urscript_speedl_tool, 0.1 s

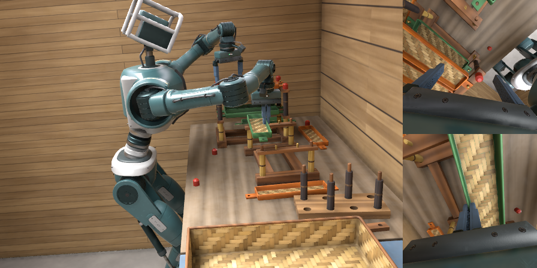R 219 486 1572, -1 100 0, -100 -1 2, 3. L 95 354 1827, 0 100 1, -87 0 -49, 110. Base. Camera 1478, -2 31 95, 100 8 0

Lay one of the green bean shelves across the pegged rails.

speedl(in_tool([-0.072, -0.258, 0.024, -0.01, 0.05, -0.16]), a=5) # right
rq_move(255) # right
speedl(in_tool([0.000, 0.000, 0.000, 0.00, 0.00, 0.00]), a=5) # left
rq_move(0) # left
set_base([0.000, 0.000, 0.00])
